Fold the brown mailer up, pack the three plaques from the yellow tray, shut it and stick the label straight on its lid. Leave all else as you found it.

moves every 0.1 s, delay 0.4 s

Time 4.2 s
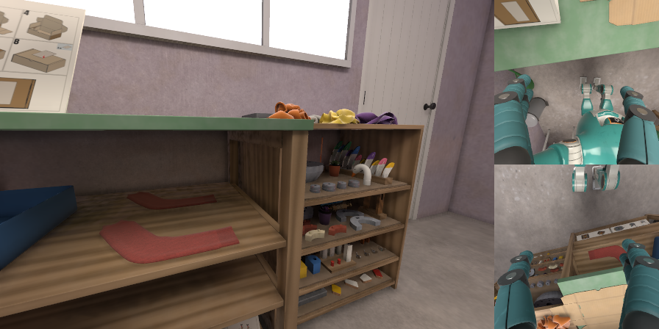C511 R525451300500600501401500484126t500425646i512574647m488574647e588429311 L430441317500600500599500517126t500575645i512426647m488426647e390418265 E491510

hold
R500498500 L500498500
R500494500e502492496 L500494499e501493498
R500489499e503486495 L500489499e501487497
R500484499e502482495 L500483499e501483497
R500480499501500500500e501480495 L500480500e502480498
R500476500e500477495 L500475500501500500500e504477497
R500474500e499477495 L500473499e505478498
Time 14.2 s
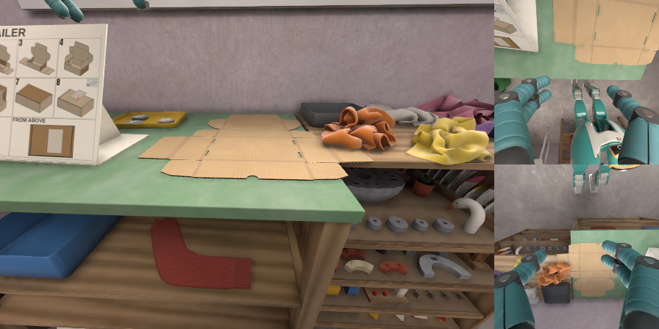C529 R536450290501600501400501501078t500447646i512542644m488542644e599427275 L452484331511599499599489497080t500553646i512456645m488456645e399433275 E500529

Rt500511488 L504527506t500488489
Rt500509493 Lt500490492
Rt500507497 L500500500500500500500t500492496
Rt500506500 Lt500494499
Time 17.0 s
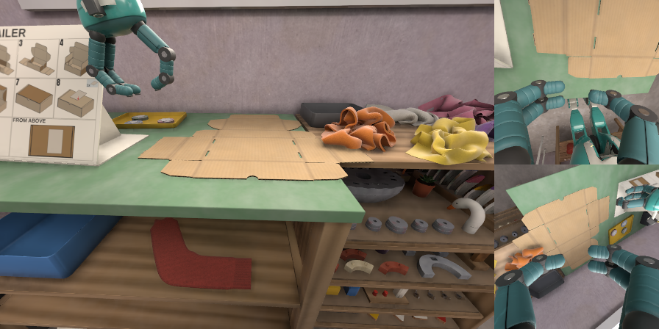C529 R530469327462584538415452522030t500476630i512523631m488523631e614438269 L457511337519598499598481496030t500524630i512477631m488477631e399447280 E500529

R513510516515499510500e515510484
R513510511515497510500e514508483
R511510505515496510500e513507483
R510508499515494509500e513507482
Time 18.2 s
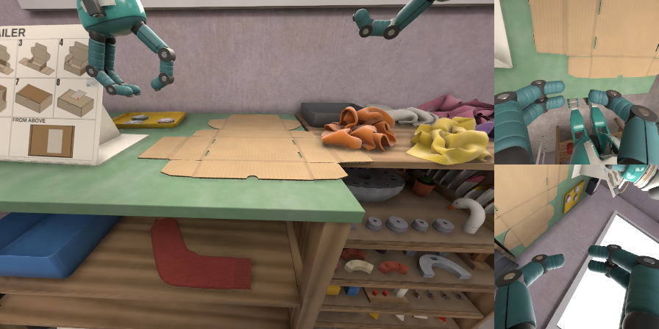C529 R540479339425520563448424462030t500476630i512523631m488523631e632449248 L457510337519598499598481496030t500524630i512477631m488477631e399447280 E500529

R479499470534474488500e494506514
R482501473534474488500e493505515
R485510476532475487500e492506517
R489514479532476487500e491505517
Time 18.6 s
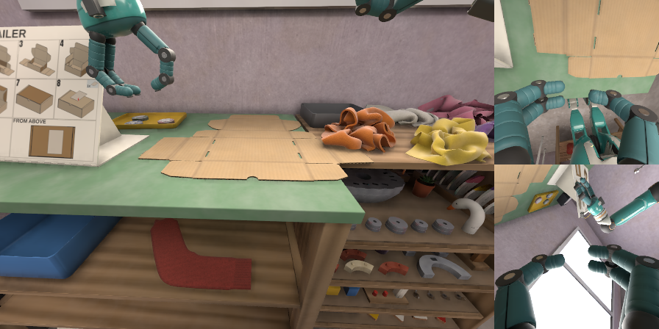C529 R533475326409505540463450422030t500476630i512523631m488523631e633451249 L457511337519598499598481496030t500524630i512477631m488477631e399447280 E500529

R493518483530477487500e491504516
R498521486529477486500e491503515
R502523491527479485500e491504514
R505526496526480485500e491504514
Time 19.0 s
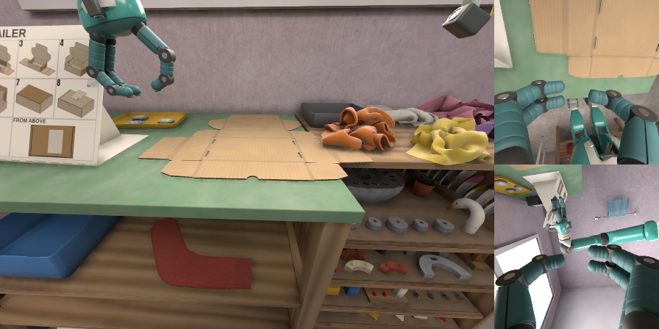C529 R524476314401512507493500400030t500476630i512523631m488523631e630453255 L457511337519598499598481496030t500524630i512477631m488477631e399447280 E500529

R508527500524481485500e490504514
R511526505523482484500e490504513
R514523509521483484500e490503512
R515524511519485484500e490504513
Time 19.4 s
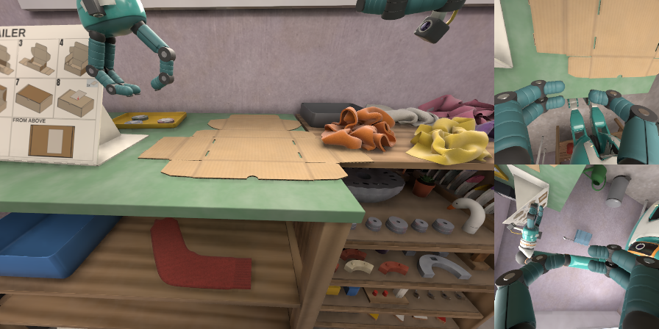C529 R523486307408535484530540413030t500476630i512523631m488523631e626455261 L457511337519598499598481496030t500524630i512477631m488477631e399447280 E500529

R516521514517487484500e491503511
R517517517516488485500e491503510
R517514518515488485500e491503510
R518514518513490485500e492503509
